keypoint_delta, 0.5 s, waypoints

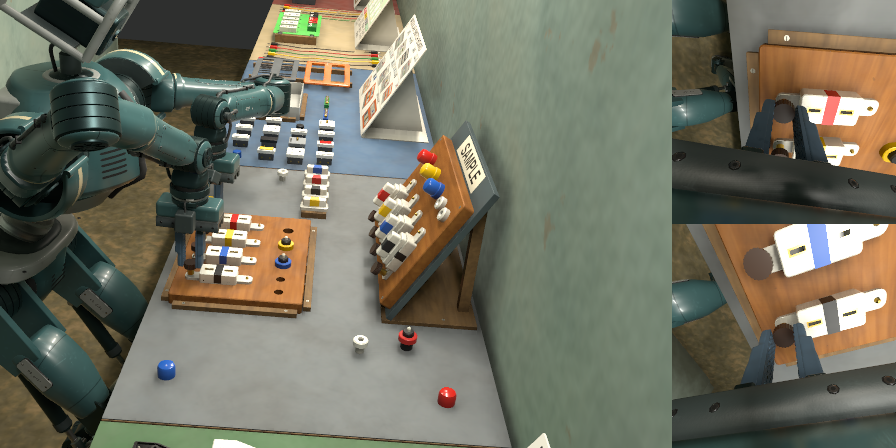R -206 735 1229, 0 100 0, 100 0 -10, 22. L -202 735 1439, 0 100 0, 98 0 -17, 22. Base. Camera 1595, 4 46 89, 100 -8 0

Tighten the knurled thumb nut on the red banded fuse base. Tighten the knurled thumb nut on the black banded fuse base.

R500500500490500471509500528 L500500500511500528488500472 B500500500
